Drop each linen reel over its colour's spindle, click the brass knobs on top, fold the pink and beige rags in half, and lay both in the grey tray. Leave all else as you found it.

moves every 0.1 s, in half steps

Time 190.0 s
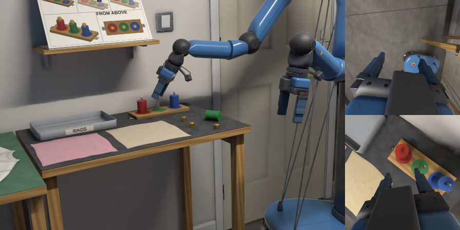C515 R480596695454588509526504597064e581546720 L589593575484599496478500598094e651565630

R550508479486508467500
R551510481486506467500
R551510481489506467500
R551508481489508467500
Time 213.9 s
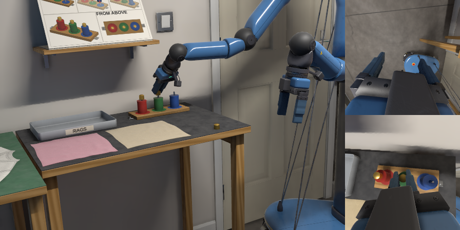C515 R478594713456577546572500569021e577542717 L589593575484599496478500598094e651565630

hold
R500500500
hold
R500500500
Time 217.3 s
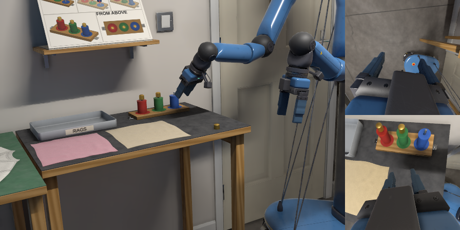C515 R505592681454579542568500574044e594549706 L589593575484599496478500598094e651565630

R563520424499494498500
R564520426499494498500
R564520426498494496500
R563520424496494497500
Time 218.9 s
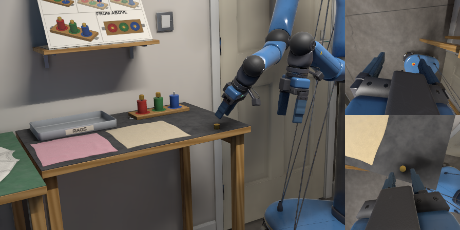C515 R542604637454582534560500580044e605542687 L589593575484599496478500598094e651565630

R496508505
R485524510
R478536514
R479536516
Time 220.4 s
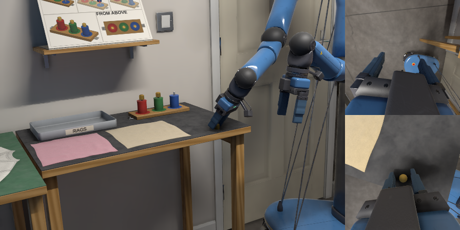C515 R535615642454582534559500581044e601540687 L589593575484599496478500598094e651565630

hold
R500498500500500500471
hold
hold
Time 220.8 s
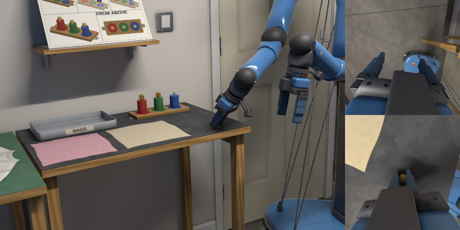C515 R535615642454582534559500581021e601540687 L589593575484599496478500598094e651565630

R497486506500502500500
R492458518500504500500
R481444540500506500500
R469448567500510500500
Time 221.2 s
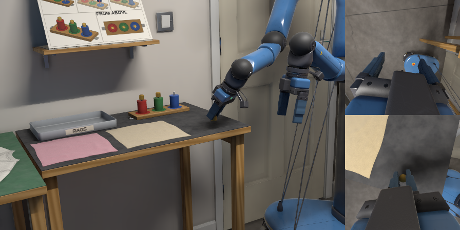C515 R532606648455582535562500578021e602545692 L589593575484599496478500598094e651565630

R459460587500514500500
R455468593503514501500
R454474594503514501500
R454476594503516501500
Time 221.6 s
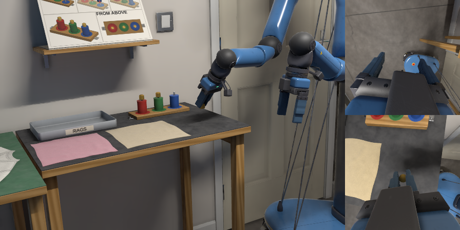C515 R522600669459582540570500571021e600550703 L589593575484599496478500598094e651565630

R454478591500516500500
R455480593500514500500
R455480593501514502500
R455480593501516502500
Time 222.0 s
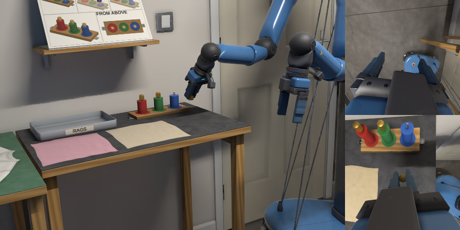C515 R512595689464582544578500563021e597552711 L589593575484599496478500598094e651565630

R455480593502514499500
R454480591502514499500
R455484593501514502500
R455488593501514502500
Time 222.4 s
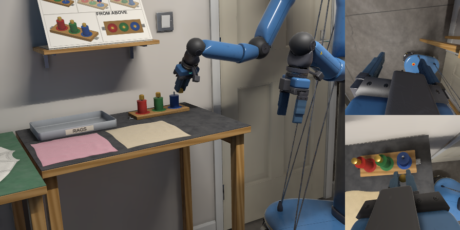C515 R502592710469582548584500554021e591552718 L589593575484599496478500598094e651565630

R458490582500514500500
R468494563500510500500
R482498542500506500500
R494498517
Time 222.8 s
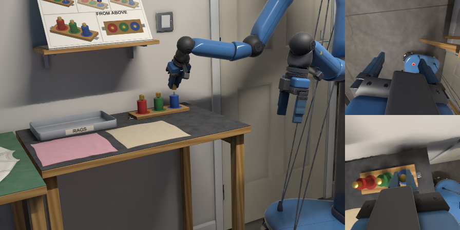C515 R496591723473582550588500548021e586550722 L589593575484599496478500598094e651565630

hold
R501498497
hold
hold
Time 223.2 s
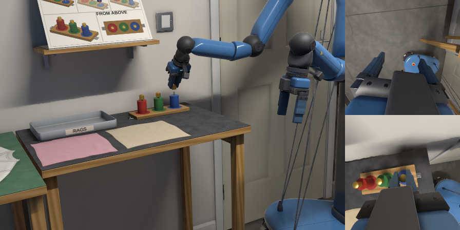C515 R496591723473582550588500548021e586550722 L589593575484599496478500598094e651565630

R500508500
R500516500
R500518500
R500516500
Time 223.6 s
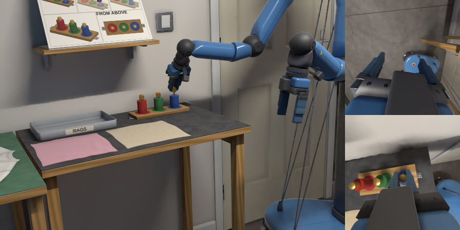C515 R496594723473582550588500548021e586550722 L589593575484599496478500598094e651565630

hold
hold
hold
R500508500
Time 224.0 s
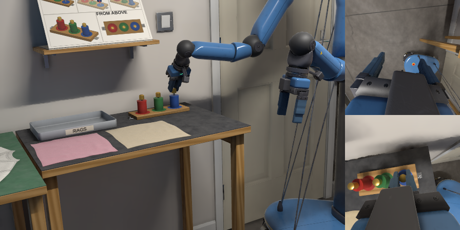C515 R496595723473582550588500548021e586550722 L589593575484599496478500598094e651565630

R500516500
R500518500
R502520499
R500520500
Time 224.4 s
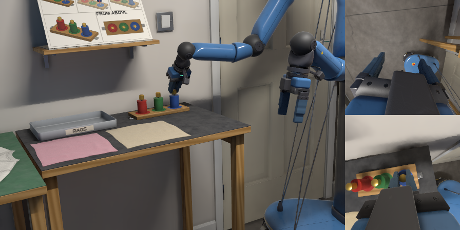C515 R496596723472581551588500548021e586550722 L589593575483599496478500598094e651565630

R500518500
R500508500
R500498500
R500494500
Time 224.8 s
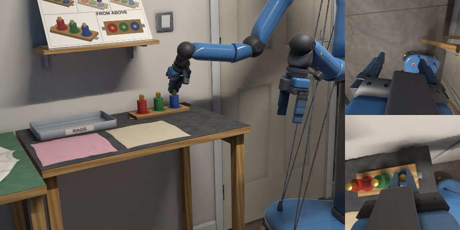C515 R496596723473582550588500548021e586550722 L589593575484599496478500598094e651565630

R500494500500500500500
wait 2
R499494498500500500517 L500500500500500500460
L500500500500500500460
L502500499500500500460
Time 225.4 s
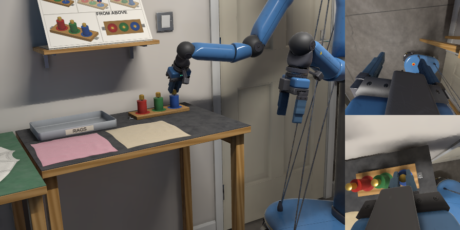C515 R496596723473582550588500548021e586550722 L589593575484599496478500598094e651565630

hold
hold
hold
R503502501 L501500502500500500460
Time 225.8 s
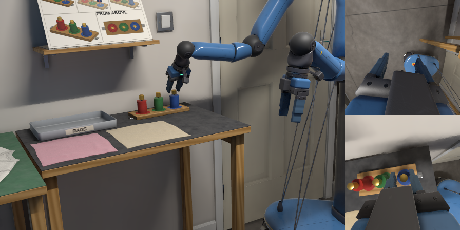C515 R495595722473582550588500548038e586550722 L589593575484599496478500598067e651565630

L501498502500500500467
L500498500
hold
R502498499 L501500502500502500500
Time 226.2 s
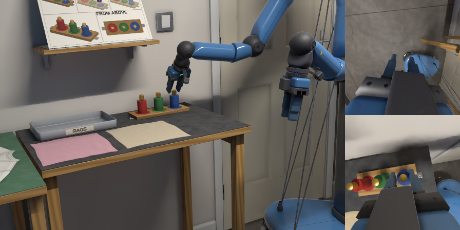C515 R496596723473582550588500548038e586550722 L589593575484599496478500598034e651565630

R503492494 L500502509497510499500
R508484489502496499500 L500506516497520499500
R517476477504490498500 L503506521496526500500
R527470467503482496500 L503506521496528500500
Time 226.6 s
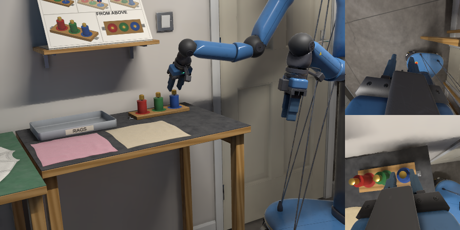C515 R497593721472582550587499550038e588551721 L589594578484599496488502599034e653565632

R534474463505474493500 L502506520496524500500
R538484465507468492500 L502504517497520499500
R537494468507466492500 L501504518496522497500
R534498470506466490500 L502506520495526498500
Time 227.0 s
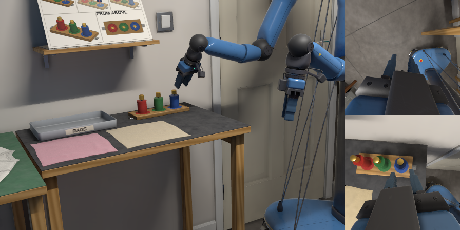C515 R506588712465581546572492569038e596555721 L589595583484599496509505599034e655565634

R533502473506466490500 L501506518496522500500
R536504474507466492500 L501504515497518499500
R537504475509466491500 L501504515497518499500
R535504476508466489500 L501504515497518499500
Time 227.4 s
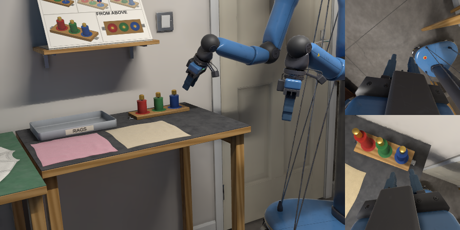C515 R513589706459582541550483585038e604558722 L589596586484599496525508596034e658565636

R535506476506468490500 L501504513497518499500
R535508476507468492500 L501504513497518499500
R535508476507466492500 L501504513497516499500
R535508476506466490500 L501502511498514501500
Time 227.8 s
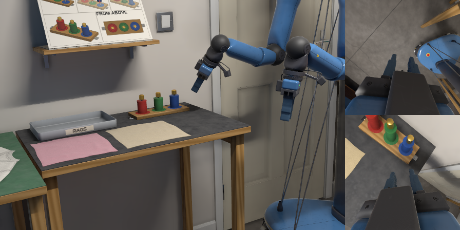C515 R521591700455583534525475594038e611561725 L590597589484599496538510592034e660565637

R535508476506466490500 L501502511498514501500
R535508476507466492500 L502504512497516499500
R535508476507466492500 L501504515497516499500
R536508478506466490500 L501504515497518499500
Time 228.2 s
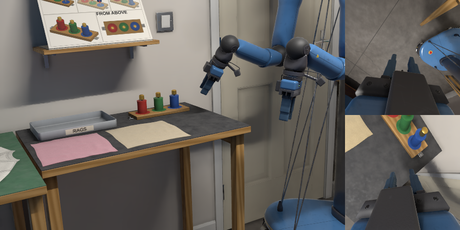C515 R529592695453585526498470595038e617563728 L590598592483599496548512587034e662565639

R536508478506466490500 L501504515497522499500
R537508475506466490500 L501506518497522499500
R538510477507468492500 L501506518497522499500
R536510478507466492500 L501504515496520500500
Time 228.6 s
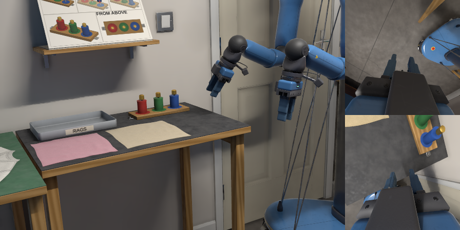C515 R537594690454587518471466589038e622564730 L590600596484599496562513577034e664565640

R536508478508466489500 L501502513496516500500
R535508476506466490500 L501502511497512499500
R537508475507466492500 L501504511499514498500
R538508477507466492500 L501504513497516499500
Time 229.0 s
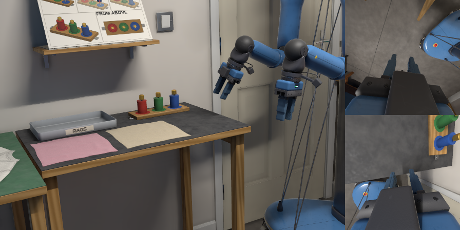C515 R544596685456589511449465578038e626564733 L590600598483599496570515570034e666564641

R538508477506466490500 L501506515497518499500
R539510479506466490500 L501506515497522499500
R539510479506466490500 L501504515497520499500
R538508477506466490500 L501502515497518499500
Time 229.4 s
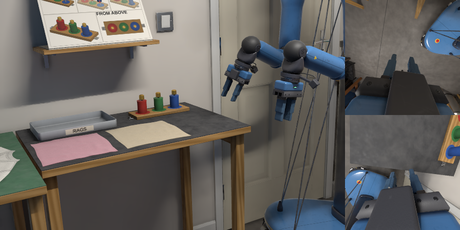C515 R554598679461592504426466557038e628565735 L591601602484599496581516557034e668564641

R538508477507466492500 L501504513497518499500
R538510477507466492500 L501504513497516499500
R536510478508466489500 L501504515497516499500
R537508480508468489500 L501504513498518501500
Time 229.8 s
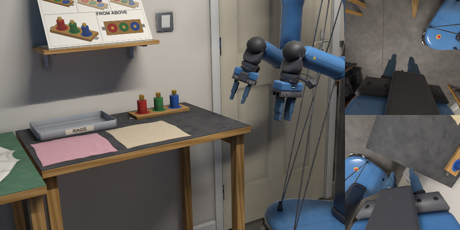C515 R561600675466594500413468537038e629565735 L591602605484599496587516547034e670564642

R539508479506468490500 L501504511498514501500
R539508479506466490500 L500502509497512499500
R539508479507466492500 L501502511497512499500
R539508479507466492500 L501504511498514501500
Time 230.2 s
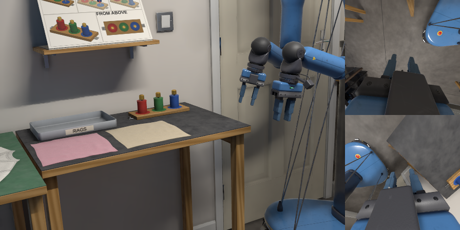C515 R571602669474597497404474508038e630565735 L591603607483599496592517536034e671564642

R539510479506466490500 L501504513497516499500
R537508480506468490500 L501502513497516499500
R530506484505474493500 L501502511497514499500
R521504488503480494500 L500502509498512501500
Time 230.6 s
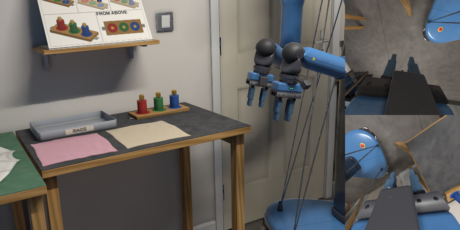C515 R579604665481598497403481484038e629565734 L591604610483599496596517524034e673563642

R512502493
hold
R500500500500500500500
hold
hold
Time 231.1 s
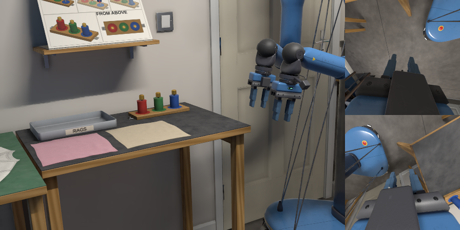C515 R580605664483598497404483479038e629565734 L591604611483598496596518521034e674563642

B501502498
B502506496
B504511493
B505515489
